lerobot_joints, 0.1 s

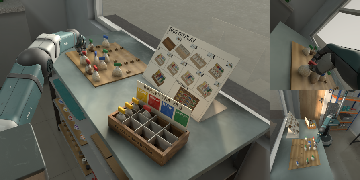R joints 36 62 43 18 -3, 756 -482 93, 26 -22 -94, 79 -51 34, 10, tips 15 35 123, 21 58 124, 4 61 124. Torso joints 473. Base. Camera -340 -110 642, 68 -46 -57, -53 -85 5
{"j1.pos": 35.6, "j2.pos": 61.6, "j3.pos": 43.2, "j4.pos": 18.2, "j5.pos": -2.9, "grip.pos": 10, "thumb_x.pos": 15.1, "thumb_y.pos": 34.9, "thumb_z.pos": 123.4, "index_x.pos": 21.4, "index_y.pos": 58.4, "index_z.pos": 124.3, "middle_x.pos": 4.3, "middle_y.pos": 60.5, "middle_z.pos": 124.4, "t1.pos": 473.2, "forward.pos": 0.0, "left.pos": 0.0, "turn_left.pos": 0.0}

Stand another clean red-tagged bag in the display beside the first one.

{"j1.pos": 35.8, "j2.pos": 59.5, "j3.pos": 40.9, "j4.pos": 22.6, "j5.pos": -2.8, "grip.pos": 7, "thumb_x.pos": 15.3, "thumb_y.pos": 36.9, "thumb_z.pos": 122.8, "index_x.pos": 21.1, "index_y.pos": 57.1, "index_z.pos": 124.0, "middle_x.pos": 4.3, "middle_y.pos": 60.0, "middle_z.pos": 124.2, "t1.pos": 473.3, "forward.pos": 0.0, "left.pos": 0.0, "turn_left.pos": 0.0}
